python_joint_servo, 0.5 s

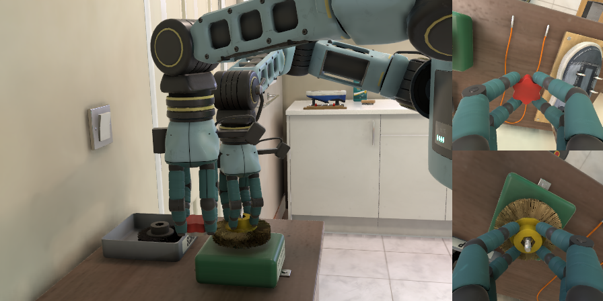R joints 111 26 -111 96 -72 77 146, 471 -75 104, 0 0 -100, -14 99 0, 20, tips 19 -18 131, 19 18 131, -19 19 131, -19 -17 130. L joints 123 22 -124 75 -55 80 125, 547 138 177, 0 0 -100, 10 100 0, 15, tips 19 14 130, 19 -17 130, -19 -15 130, -19 14 131. Torso joints 764. Base. Camera 546 754 394, -6 -98 -20, -100 7 -4
right.servo_j([1.932, 0.457, -1.933, 1.676, -1.263, 1.348, 2.551])
right.gripper.move(0.020)
right.move_thumb(0.019, -0.018, 0.131)
right.move_index(0.019, 0.018, 0.131)
right.move_middle(-0.019, 0.019, 0.131)
right.move_ring(-0.019, -0.017, 0.130)
left.servo_j([2.150, 0.386, -2.172, 1.313, -0.961, 1.402, 2.183])
left.gripper.move(0.015)
left.move_thumb(0.019, 0.014, 0.130)
left.move_index(0.019, -0.017, 0.130)
left.move_middle(-0.019, -0.015, 0.130)
left.move_ring(-0.019, 0.014, 0.131)
torso.move(0.764)
base.move(0.000, 0.000, 0.000)

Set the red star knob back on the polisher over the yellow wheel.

right.servo_j([2.012, 0.522, -1.883, 1.671, -1.199, 1.456, 2.493])
right.gripper.move(0.045)
right.move_thumb(0.019, -0.031, 0.131)
right.move_index(0.019, 0.030, 0.131)
right.move_middle(-0.019, 0.032, 0.131)
right.move_ring(-0.019, -0.030, 0.130)
left.servo_j([2.152, 0.336, -2.154, 1.339, -0.950, 1.384, 2.252])
left.gripper.move(0.000)
left.move_thumb(0.018, 0.008, 0.128)
left.move_index(0.023, -0.005, 0.126)
left.move_middle(-0.016, -0.004, 0.126)
left.move_ring(-0.015, 0.003, 0.127)
